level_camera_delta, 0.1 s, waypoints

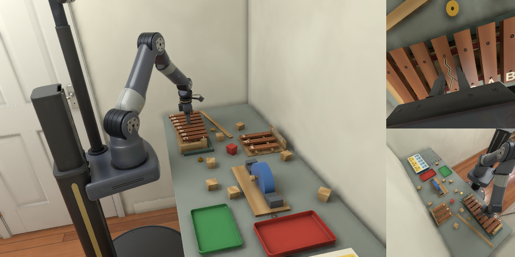R -87 674 1411, 0 100 0, 17 0 -99, 29. Base. Camera 737, -4 45 89, 100 9 0

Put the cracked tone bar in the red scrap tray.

R500487500499500500492 B500499499
